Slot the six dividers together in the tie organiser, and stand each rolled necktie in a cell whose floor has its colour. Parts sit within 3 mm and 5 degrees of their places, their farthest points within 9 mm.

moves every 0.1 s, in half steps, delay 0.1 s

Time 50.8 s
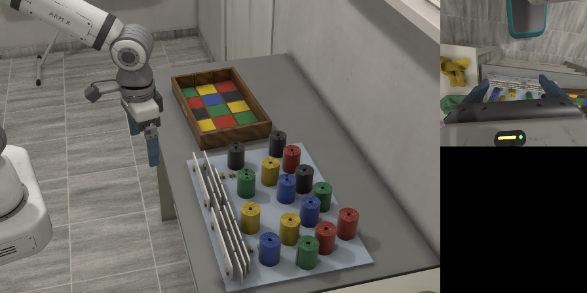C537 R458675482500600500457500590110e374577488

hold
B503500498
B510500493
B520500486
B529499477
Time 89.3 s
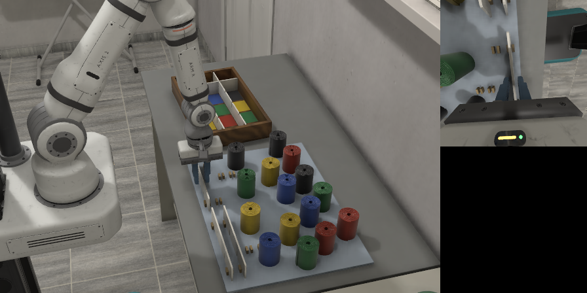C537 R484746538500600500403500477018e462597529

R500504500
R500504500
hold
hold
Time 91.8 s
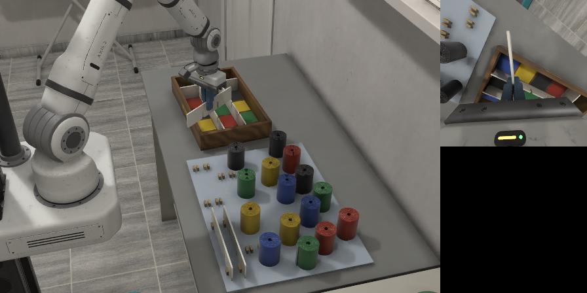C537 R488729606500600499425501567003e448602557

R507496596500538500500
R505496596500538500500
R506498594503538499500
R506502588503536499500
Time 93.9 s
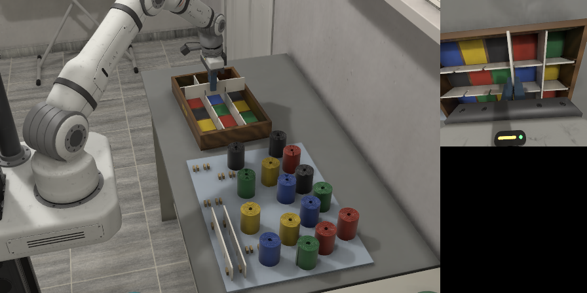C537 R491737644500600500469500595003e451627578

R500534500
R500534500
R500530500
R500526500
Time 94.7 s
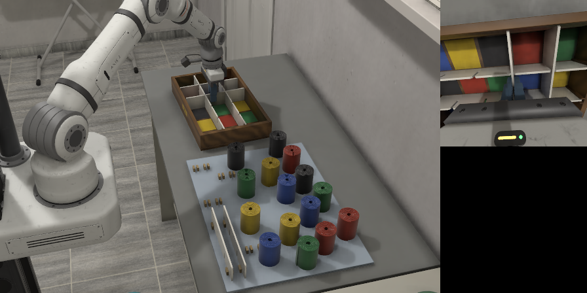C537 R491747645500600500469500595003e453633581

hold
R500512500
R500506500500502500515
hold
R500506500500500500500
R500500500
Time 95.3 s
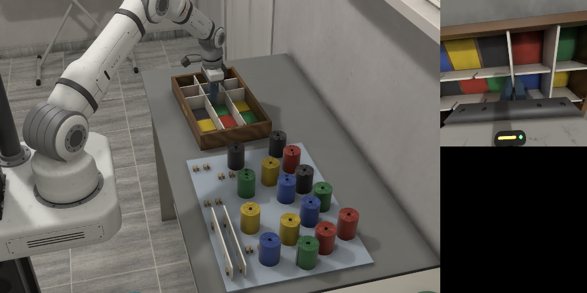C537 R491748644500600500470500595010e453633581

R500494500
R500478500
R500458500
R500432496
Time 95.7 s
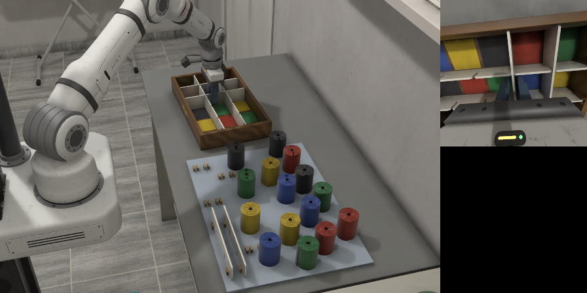C537 R491747645500600500470500595018e453632581

R500416487500498500500
R502420460500490500500
R505436429500480500500
R508464405500474500500
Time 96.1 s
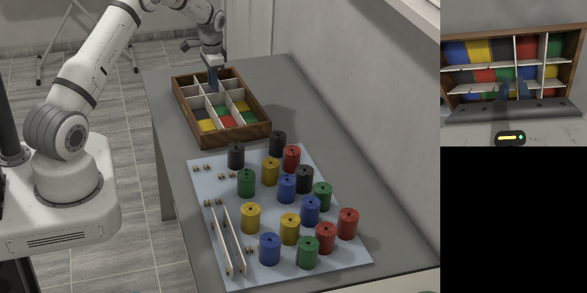C537 R491731641500600500467500594018e450621575

R510486393500472500500
R512500389498472499500
R512502389498472499500
R509504390497470501500
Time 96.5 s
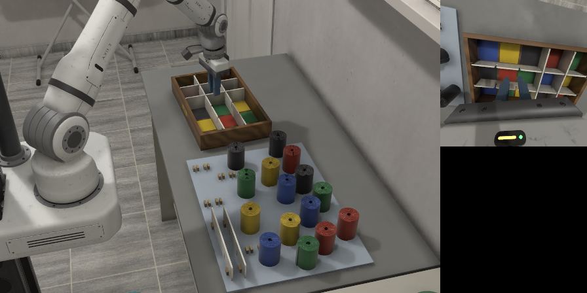C537 R494726619500600500449500586018e450608562

R509504390499470502500
R511504391500472500500
R512502389498472499500
R510502388498470499500
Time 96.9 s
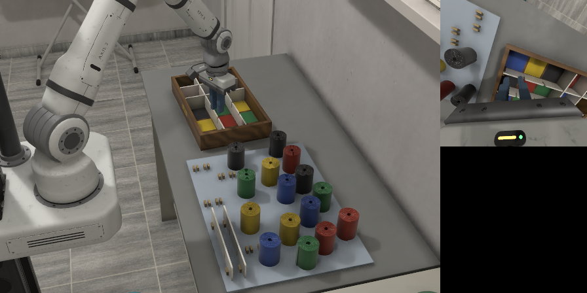C537 R496727596500600501432499573018e452600550

R509504390498470499500
R509504390500472500500
R511504391500472500500
R512504389498470499500
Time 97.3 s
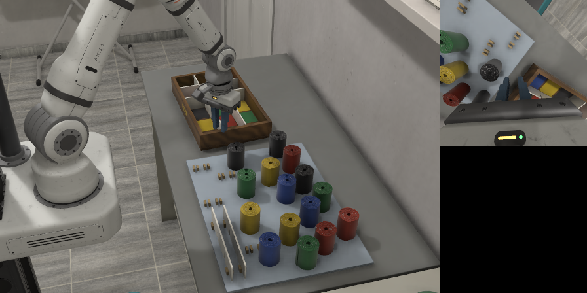C537 R498728572500600501418500557018e453595538

R510504388498470499500
R509502390498470499500
R511502391498470499500
R512504389498472499500
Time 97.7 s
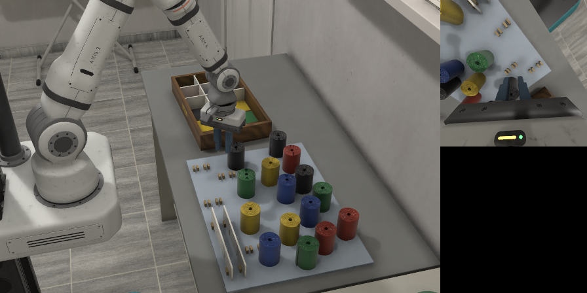C537 R500729549500600501407500537018e455591527

R512504389498472499500
R510504388498470499500
R509504390500470500500
R512504389500470500500
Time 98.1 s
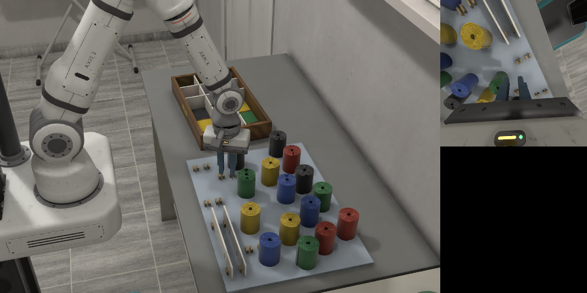C537 R502730525500600500401500517018e457590515

R513502390498470499500
R512502389498472499500
R511504391498472499500
R511508397498472499500
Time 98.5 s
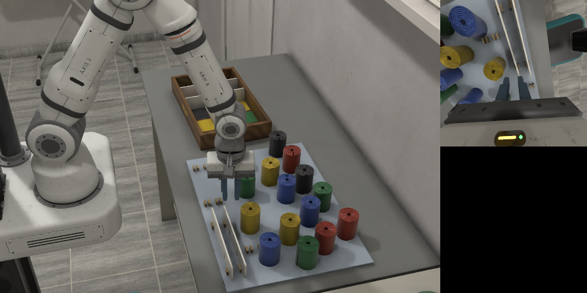C537 R504730502500600501400500495018e458590502

R510512410498476499500
R508518439497484501500
R506522468498492499500
R502518490
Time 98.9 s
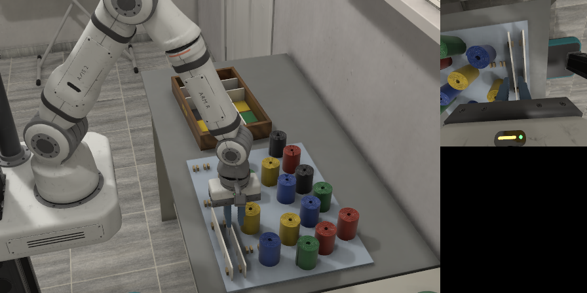C537 R506732484500600501402500479018e461593492

R499510497
hold
hold
hold
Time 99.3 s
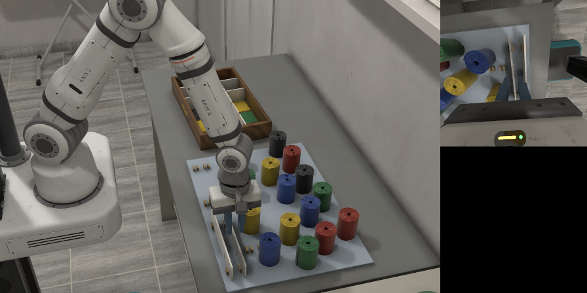C537 R506736482501600500403501477018e463594491

R499514502
R499530504499500502500
R499540504
R499540502
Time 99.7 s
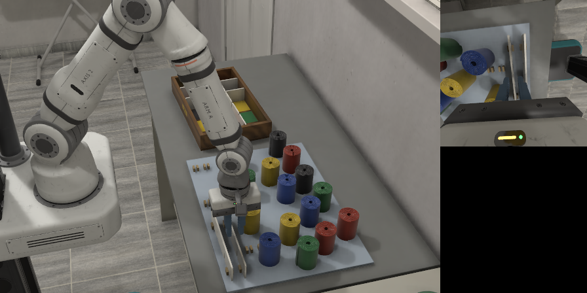C537 R506739482500600500403500477018e466596491

R500532500
R500524500
R500514500
R500508500500498500482
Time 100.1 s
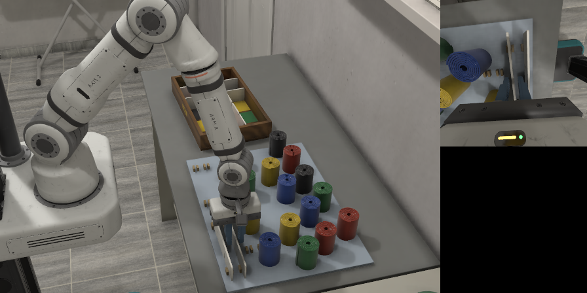C537 R506746482500600500403500477018e471601490

R500504500
R500504500
hold
hold
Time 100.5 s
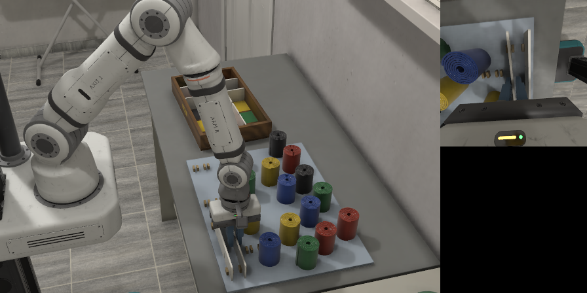C537 R506747482500600500403500476005e472602490

hold
hold
hold
R500480500
R500458500500502500500
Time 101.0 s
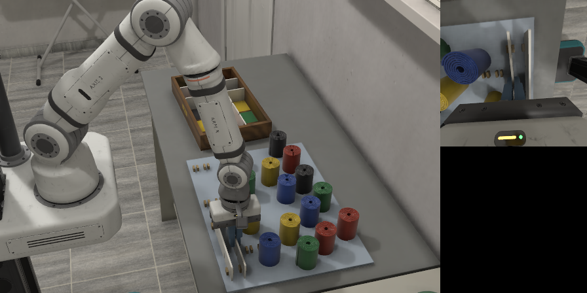C537 R506747482500600500403500476003e472602490

R500434506
R497420518500506500500
R496426552500514500500
R494444583500524500500
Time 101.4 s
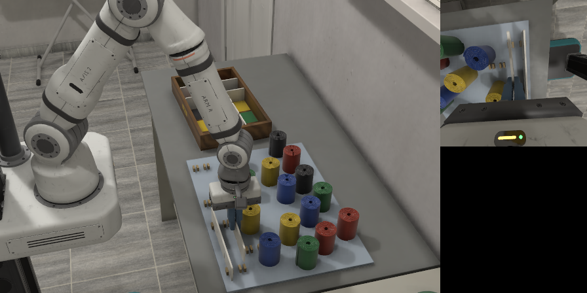C537 R506733485500600500402500480003e463594493

R493470604500530500500
R492488612502534501500
R491496614502534501500
R493498615502534501500
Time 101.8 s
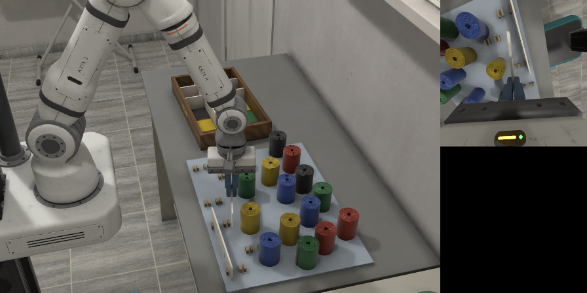C537 R504727507500600499400500502003e456589504

R493498617502534501500
R493500617503534499500
R493500615503534499500
R493498615502534501500
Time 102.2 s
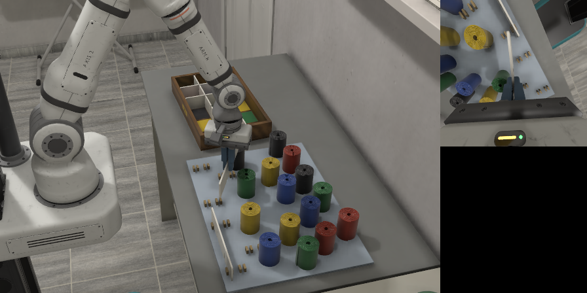C537 R502726532500600499404500527003e454589516

R493498617502534501500
R493500617502534501500
R493500617502534501500
R493500615502534501500
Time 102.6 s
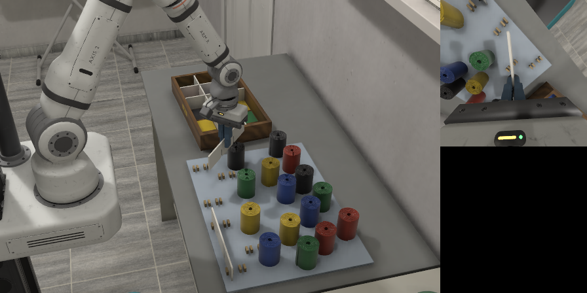C537 R501726556500600500413500550003e453591528

R493498615500534500500
R493498615500534500500
R493498617502534501500
R493498615502534501500
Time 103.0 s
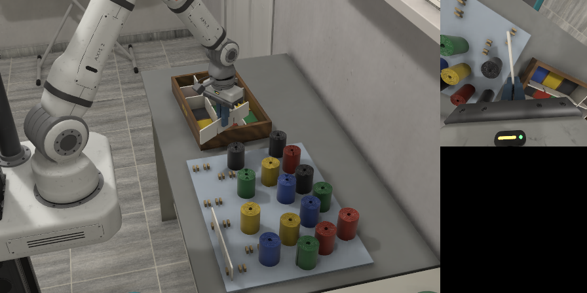C537 R499726580500600499429501570003e453596541

R493498615502534501500
R491498614503534499500
R491500614501534498500
R492500612500534500500
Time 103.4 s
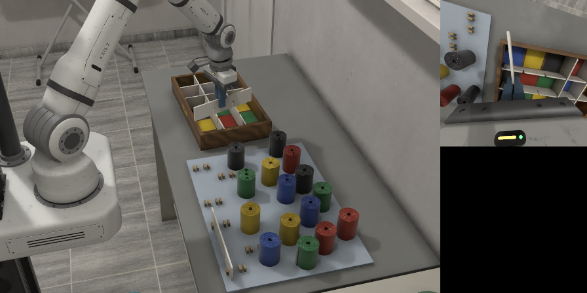C537 R498725605500600500448500586003e452602553

R494510607502532501500
R495520592502528501500
R495528558502518501500
R498530527
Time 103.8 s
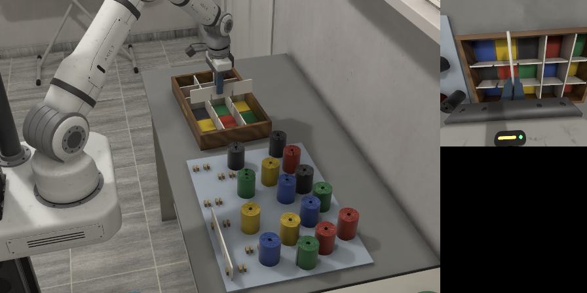C537 R496728626500600499468500595003e452612565

R500522506
R502512501501500498500
hold
hold
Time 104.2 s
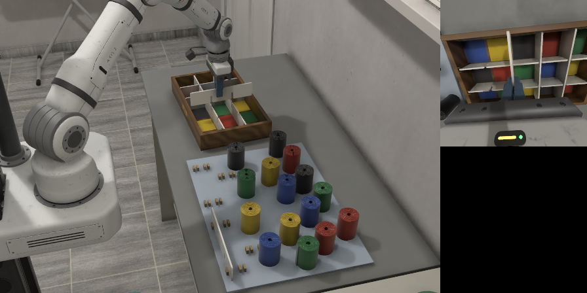C537 R496733628500600500470500595003e453616568

hold
hold
R498506499
R498514499
R500518500
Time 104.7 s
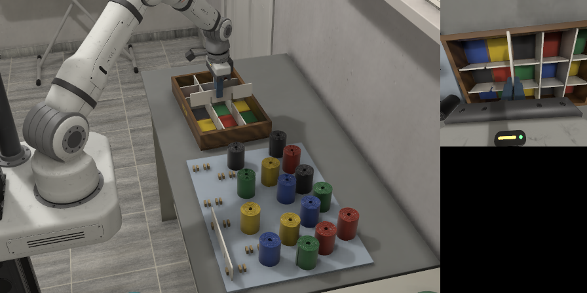C537 R496733628500600500470500595003e453616569

R501516498
R501516498
R500518500
R500526500
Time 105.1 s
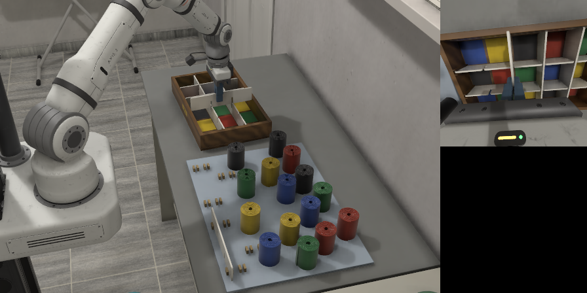C537 R496737628500600500470500595003e454618570

R500532500
R500534500
R500532500
R500530500
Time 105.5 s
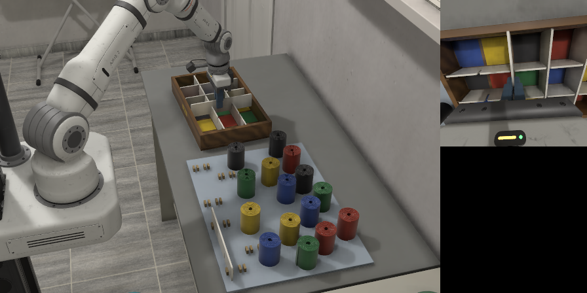C537 R496744628500600500470500595003e456622572

R500526500
R500522500
R498518499
R498520499
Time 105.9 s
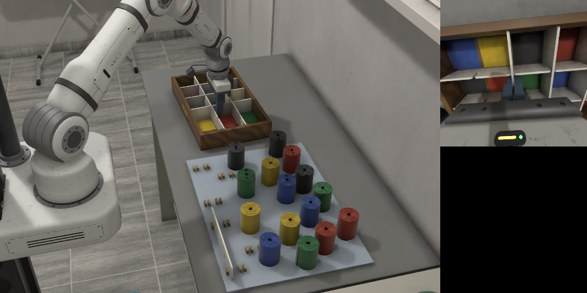C537 R496747628500600500470500595003e457625573

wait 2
R498514499
R498508499500500500515
R498506499
hold
R500504500
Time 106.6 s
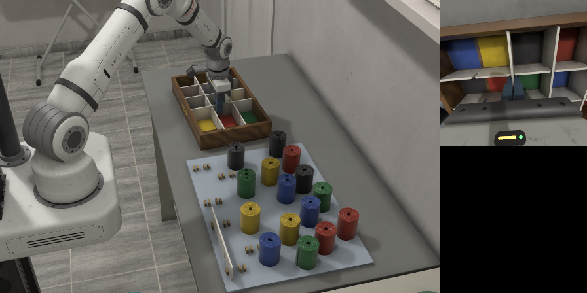C537 R496748628500600500470500595006e457625573

hold
hold
R500496500
R500480500
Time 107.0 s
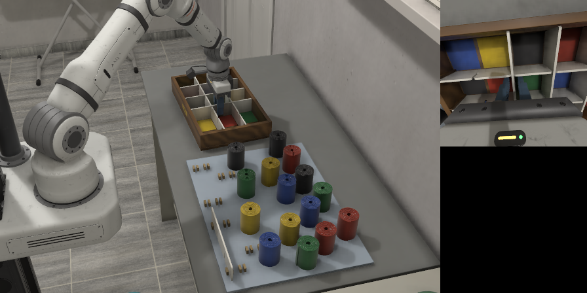C537 R496748628500600500470500595018e457625573

R500460500
R499434497
R500418489500498500500
R501420462500490500500
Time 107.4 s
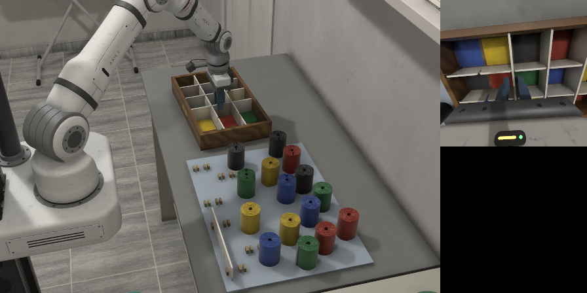C537 R496740628500600500470500595018e455620571

R500436432499480502500
R500462408499474502500
R502484396500470500500
R502498392498468499500
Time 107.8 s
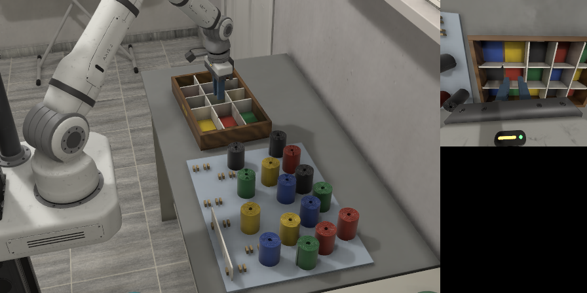C537 R496727615500600500458499591018e452607560

R502504392498468499500
R502504392500468500500
R502504392500468500500
R500504391498468499500
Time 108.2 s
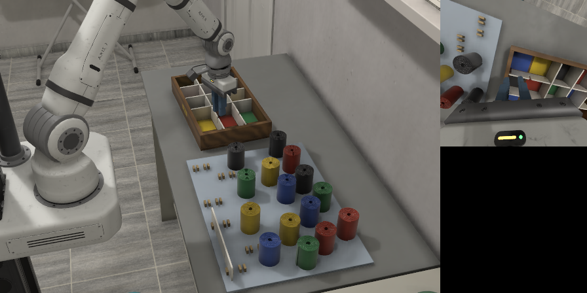C537 R497727592500600501438499578018e452599548

R500504391498468499500
R502504392498468499500
R502504392498470499500
R502504392500470500500
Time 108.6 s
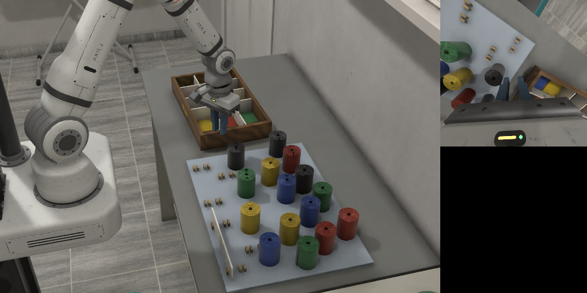C537 R497728569500600500421500562018e452594536

R502504392500468500500
R500504391498468499500
R500504391497468501500
R502504392497468501500
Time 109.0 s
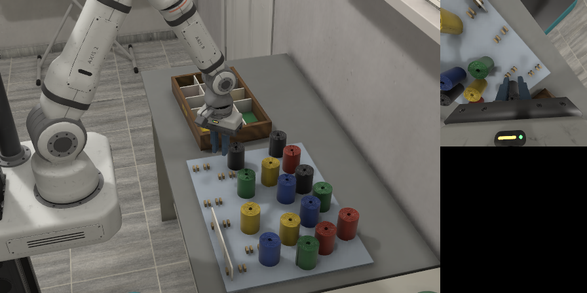C537 R497729545500600501409500542018e453590525

R503504390498468499500
R502504392498468499500
R502504392498468499500
R503504390498468499500
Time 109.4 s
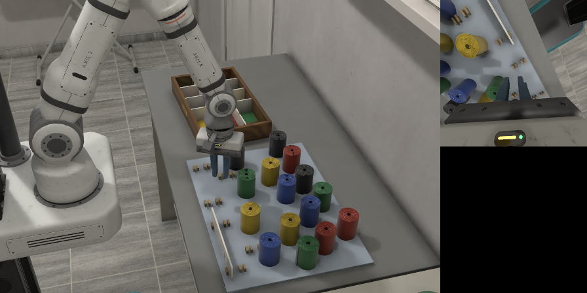C537 R498729522500600500402500520018e454589513

R503502390498468499500
R503502390498468499500
R502504392500468500500
R503508401500470500500
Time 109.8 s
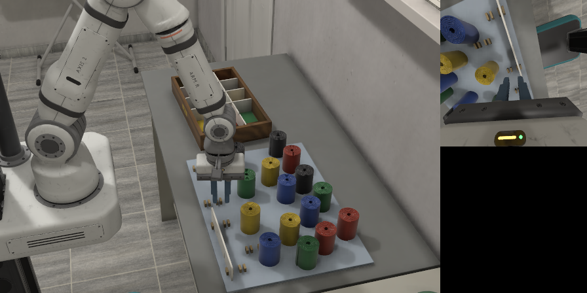C537 R498730502500600500400500499018e455589501

R502514413498474499500
R503518441497484501500
R502520471497492501500
R502518490
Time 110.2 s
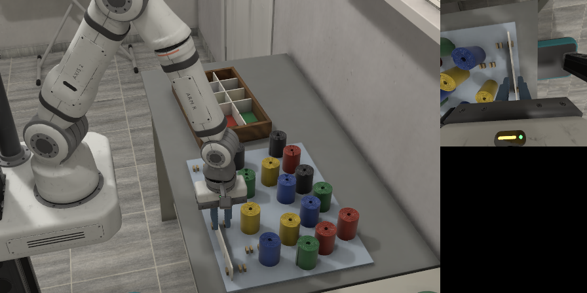C537 R498733481500600501402500479018e458591491

R501510498
R501504498
hold
R500500500
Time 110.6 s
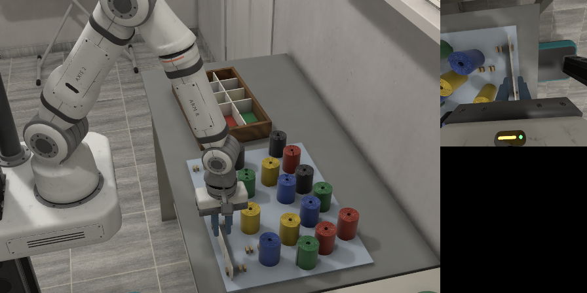C537 R498735480500600500403500477018e460592490

hold
R499502502
R501514503
R501528503
R502538501
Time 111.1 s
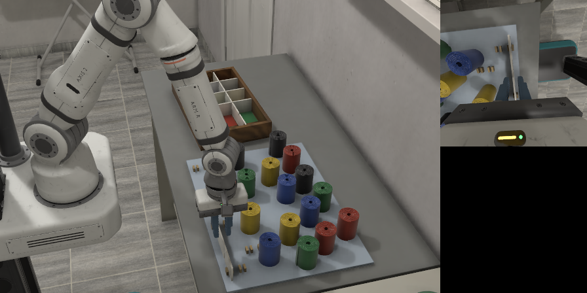C537 R498737480500600500403500477018e461593490

R500540500
R500534500
R500524500
R500514500
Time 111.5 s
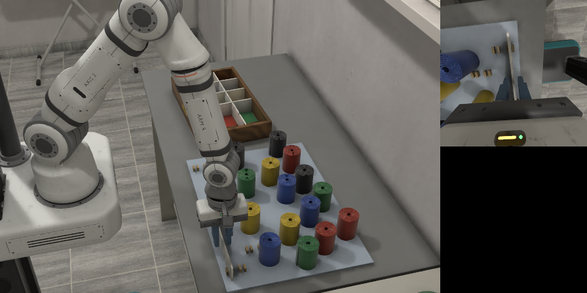C537 R498745481500600500403499477018e468598488

R500508500500498500482
R500504500
R500504500
hold
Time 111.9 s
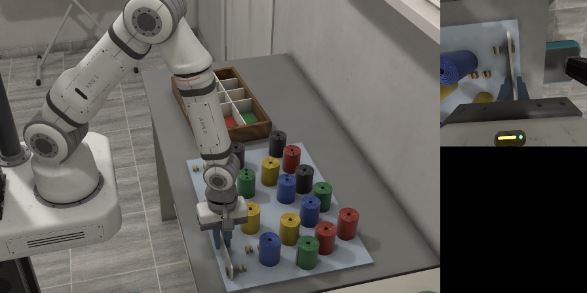C537 R498747481500600500403500476009e470600488

hold
hold
hold
R498482499
R499460502500502500500
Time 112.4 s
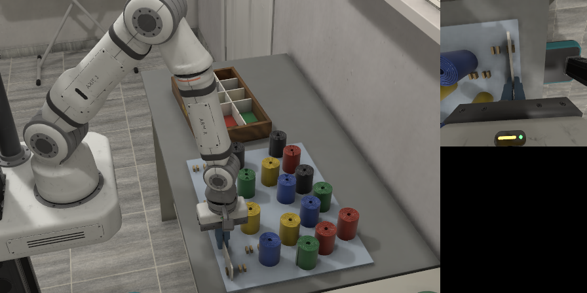C537 R498747481499600500403499476003e470600488

R499438515501506498500
R500430534500510500500
R501438565500520500500
R502454591500530500500
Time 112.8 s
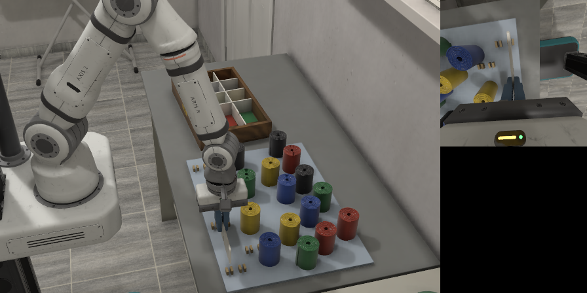C537 R498734485500600500402500482003e460592492

R503474606502534501500
R503486612502536501500
R503492612502538501500
R502492614502538501500
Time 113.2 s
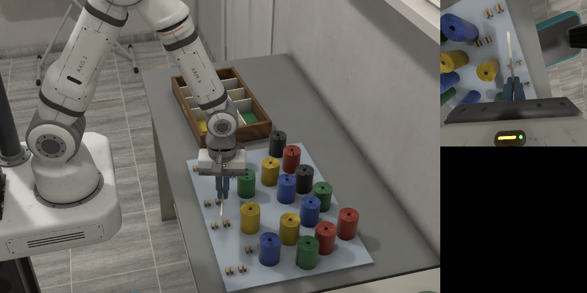C537 R499729508500600499400500508003e455588504

R502492614502536501500
R504492615502536501500
R505492613503538499500
R503492612501538498500
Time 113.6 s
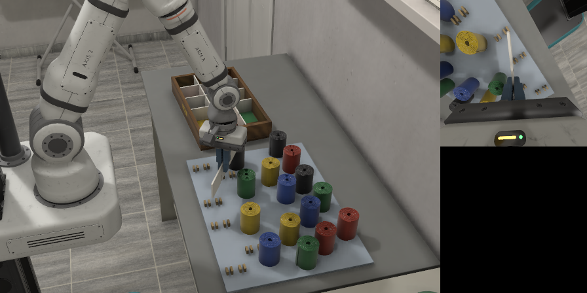C537 R499727532500600499406500534003e454589516

R502492614500538500500
R502492614502536501500
R505492613502536501500
R505492613502538501500
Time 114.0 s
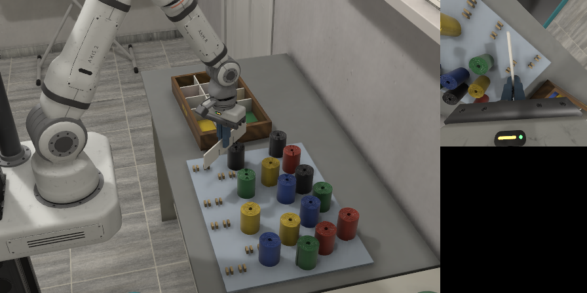C537 R500726552500600499417501556003e452591528

R502492614502538501500
R503492612502536501500
R503492612503536499500
R503492612500538500500
